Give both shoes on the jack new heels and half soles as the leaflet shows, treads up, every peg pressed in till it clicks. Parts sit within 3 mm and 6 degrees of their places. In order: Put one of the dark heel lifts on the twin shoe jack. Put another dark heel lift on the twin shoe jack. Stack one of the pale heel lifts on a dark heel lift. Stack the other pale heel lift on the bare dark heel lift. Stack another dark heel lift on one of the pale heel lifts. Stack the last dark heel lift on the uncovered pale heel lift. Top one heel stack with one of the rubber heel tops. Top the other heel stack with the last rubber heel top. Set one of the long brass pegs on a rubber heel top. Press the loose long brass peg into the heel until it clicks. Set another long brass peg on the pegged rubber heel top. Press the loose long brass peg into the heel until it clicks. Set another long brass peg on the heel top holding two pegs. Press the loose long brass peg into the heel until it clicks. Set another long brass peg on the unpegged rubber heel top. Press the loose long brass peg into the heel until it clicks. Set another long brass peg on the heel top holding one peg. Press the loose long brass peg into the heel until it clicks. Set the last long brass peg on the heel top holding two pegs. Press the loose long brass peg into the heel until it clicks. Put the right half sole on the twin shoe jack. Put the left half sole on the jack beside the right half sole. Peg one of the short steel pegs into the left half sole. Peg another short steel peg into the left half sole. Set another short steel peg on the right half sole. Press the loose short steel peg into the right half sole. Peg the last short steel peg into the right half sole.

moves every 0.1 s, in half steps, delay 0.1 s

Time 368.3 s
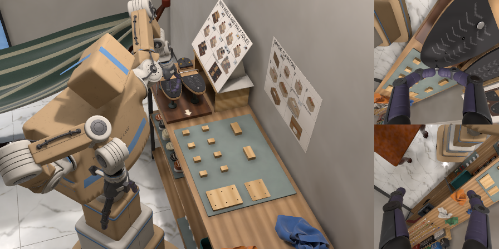C547 R445785432499600500551500586126t500426646i500574647e391717416 L482868654527595486545501589003t500511630i500491630e447750643

hold
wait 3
L498498498
L496500501
L494502503
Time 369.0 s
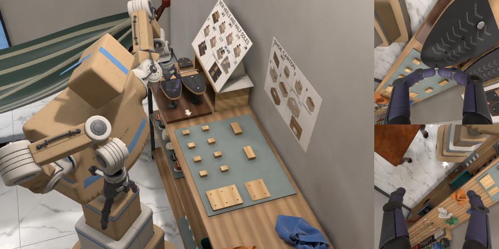C547 R444785431499600500551500586126t500426646i500574647e391717416 L482868654527595486545501589004t500511630i500490630e447750643

L492504503
L494504501
L496502501
L498502500
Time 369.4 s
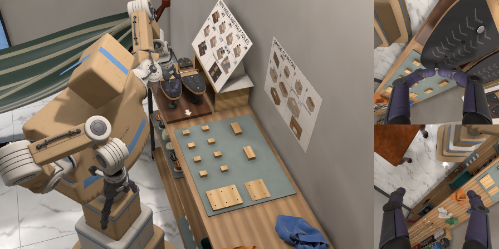C547 R444785431499600500551500586126t500426646i500574647e391717416 L482869655527595486545501589004t500511630i500490630e447751643

L498502498
L498502498
hold
hold
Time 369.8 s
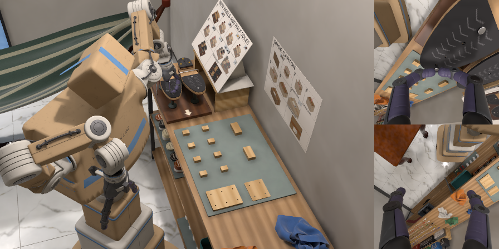C547 R444785431499600500551500586126t500426646i500574647e391717416 L481870655527595486545500589004t500511630i500490630e447752643

hold
hold
hold
L498502498i500504498
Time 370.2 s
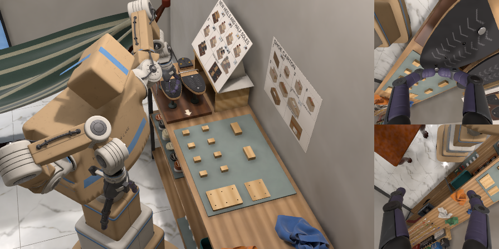C547 R444785431499600500551500586126t500426646i500574647e391717416 L481870655527595486545500589004t500511630i500490630e447752644

L498504498t500497498
L498504498
Lt500497499
hold
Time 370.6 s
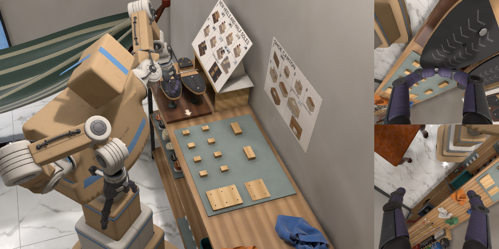C547 R444785431499600500551500586126t500426646i500574647e391717416 L481871655527595486545500589004t500511629i500490630e447752644

hold
Lt500495498i500507497
Lt500494497i500510495
L499504496
L499506496
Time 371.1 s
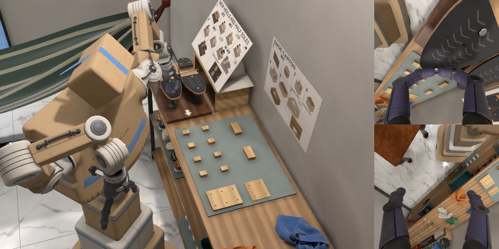C547 R444785431499600500551500586126t500426646i500574647e391717416 L481871655527595486545500589004t500511630i500490630e447752644

L500506498
L500508498
L500510498
L498512498
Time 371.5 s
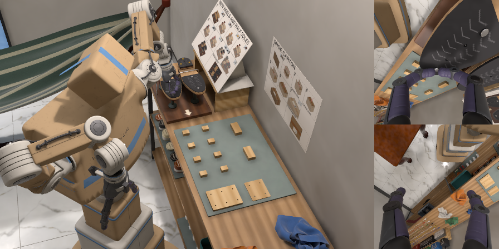C547 R444785431499600500551500586126t500426646i500574647e391717416 L481872655527595486545500589004t500511629i500490630e447753644

L498512498
hold
hold
L498500498t500497499i500505498
L498496498t500499500i500501500
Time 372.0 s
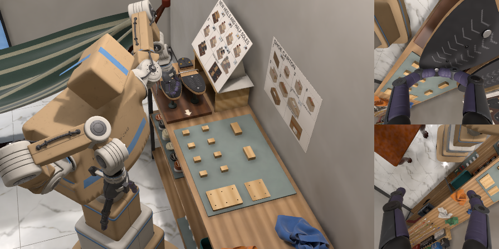C547 R444785431499600500551500586126t500426646i500574647e391717416 L481873655527595486545500589004t500511629i500490630e447754644

Lt500502500i500498500
L498494498t500504500i500496500
L498488498
L500482498i500497500
